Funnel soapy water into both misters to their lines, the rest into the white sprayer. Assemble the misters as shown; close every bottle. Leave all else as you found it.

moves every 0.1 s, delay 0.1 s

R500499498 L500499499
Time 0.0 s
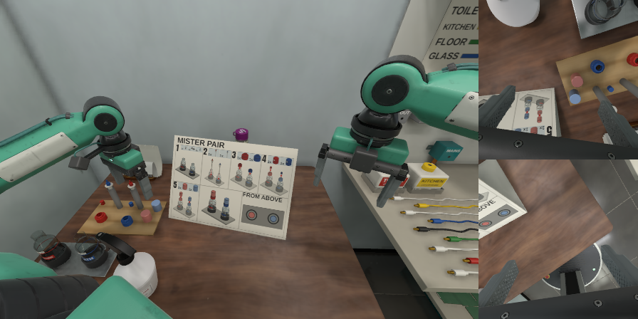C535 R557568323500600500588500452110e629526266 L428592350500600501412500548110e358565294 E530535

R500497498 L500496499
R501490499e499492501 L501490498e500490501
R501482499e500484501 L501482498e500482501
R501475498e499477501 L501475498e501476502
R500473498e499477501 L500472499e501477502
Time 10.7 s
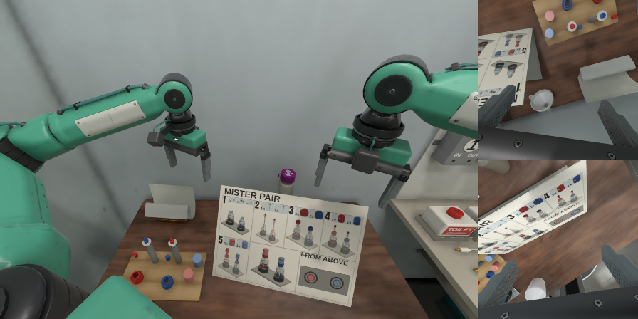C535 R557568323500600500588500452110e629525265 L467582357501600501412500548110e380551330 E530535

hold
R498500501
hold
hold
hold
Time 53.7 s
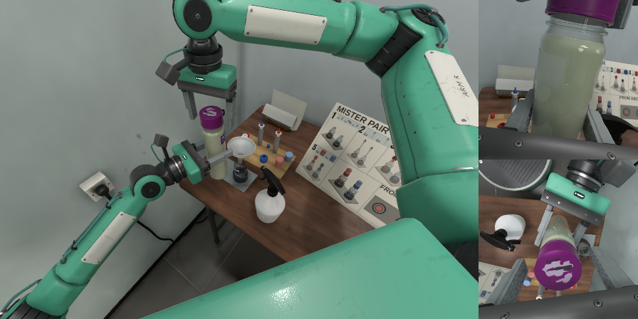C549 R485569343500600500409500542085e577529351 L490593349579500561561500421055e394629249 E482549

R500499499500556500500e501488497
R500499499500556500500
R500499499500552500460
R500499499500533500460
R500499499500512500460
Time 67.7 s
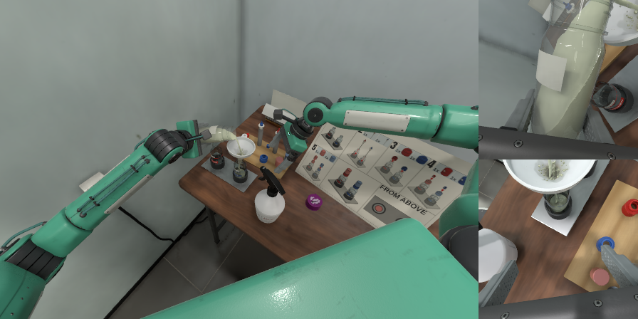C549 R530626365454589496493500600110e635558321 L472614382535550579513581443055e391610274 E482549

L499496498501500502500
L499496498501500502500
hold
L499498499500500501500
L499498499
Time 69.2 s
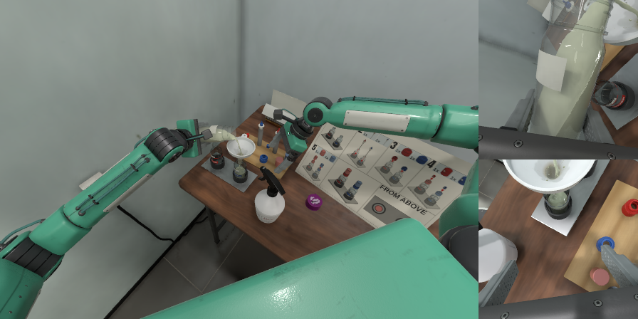C549 R530626365454589496493500600110e635558321 L471613382533551579510582443055e390609274 E482549

L499498498501500501500
hold
hold
L500498499
hold
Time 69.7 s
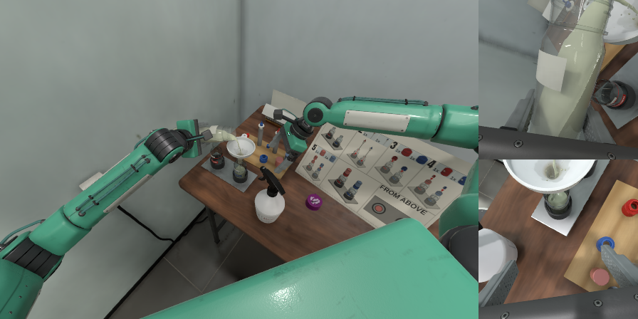C549 R530626365454589496493500600110e635558321 L471613382533550580510582444055e390609274 E482549

hold
hold
L499498498500500501500
hold
hold
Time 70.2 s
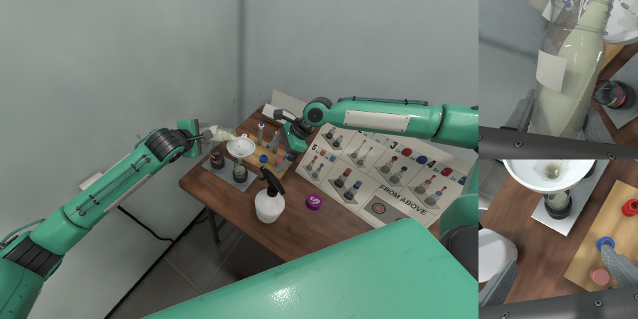C549 R530626365454589496493500600110e635558321 L471613382533551580509582444055e390609275 E482549

hold
L499497499
hold
hold
L499498498501500501500
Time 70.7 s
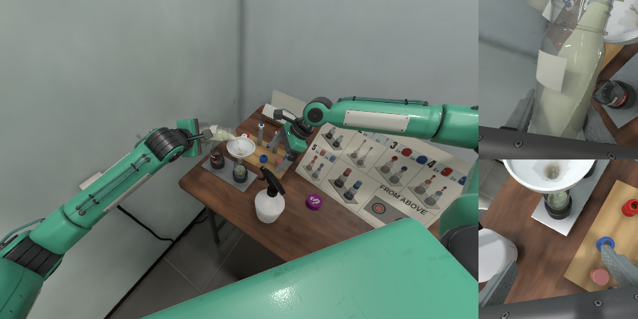C549 R530626365454589496493500600110e635558321 L471613382533551580509582444055e390608275 E482549

hold
hold
hold
hold
hold
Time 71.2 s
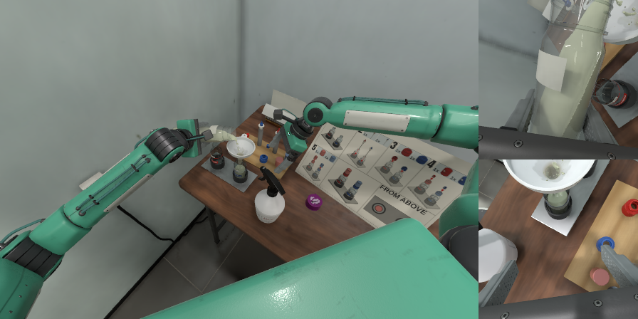C549 R530626365454589496493500600110e635558321 L471613382532550580509583444055e390608275 E482549

L500498498500500501500
hold
hold
L499498499
hold
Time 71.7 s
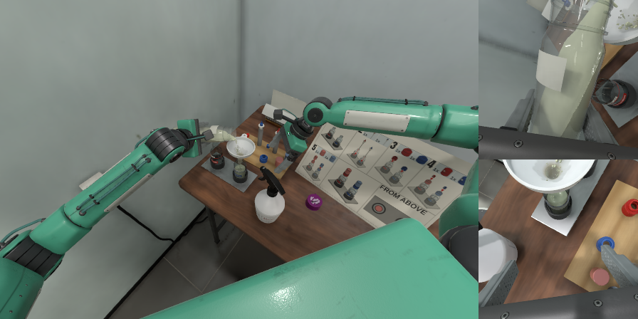C549 R530626365454589496493500600110e634558321 L471613382532551580508583444055e390608275 E482549

hold
hold
hold
L499497498
L499497498501500501500
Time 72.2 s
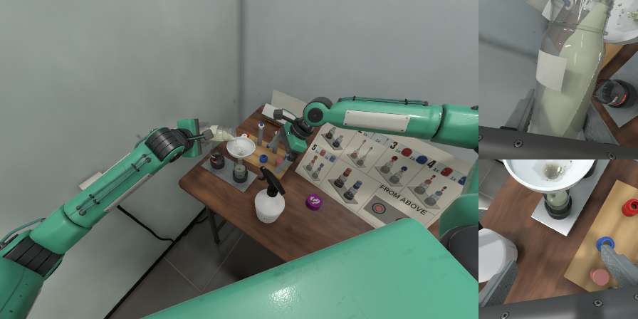C549 R530626365454589496493500600110e635558321 L471613382532551580508583444055e390608275 E482549

hold
hold
hold
hold
hold
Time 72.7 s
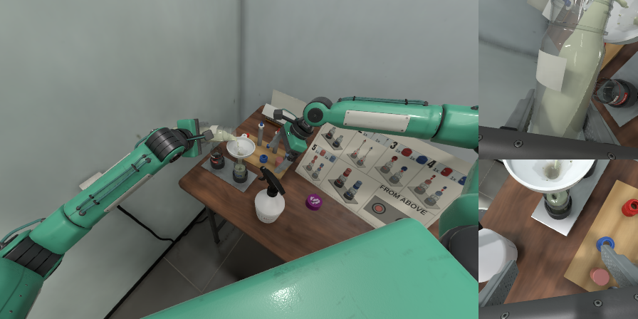C549 R530626365454589496493500600110e635558321 L471612382532551580507583445055e390608275 E482549

hold
hold
hold
L500499499499500499500
L500501498499500496500
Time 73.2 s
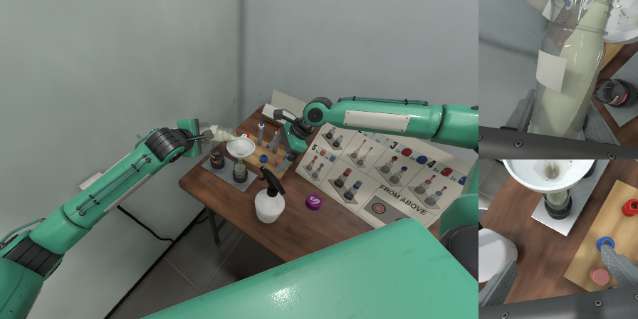C549 R530626365454589496493500600110e635558321 L471612382532551580508583445055e390608275 E482549

L501503498498500493500
L502506498498500490500
L503506498497500489500
L503505497497500489500e500506494
Le499502497
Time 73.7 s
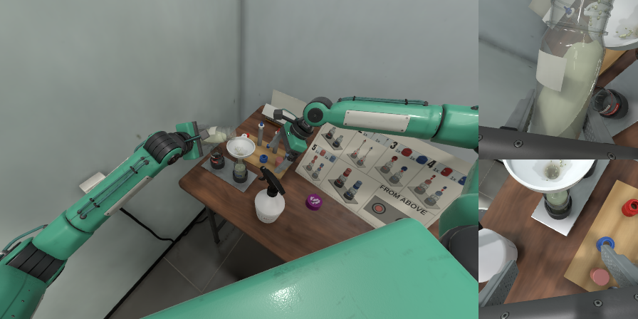C549 R530626365454589496493500600110e635558321 L473616382540548578520578441055e391612272 E482549

L500500498500500498500
hold
hold
hold
hold
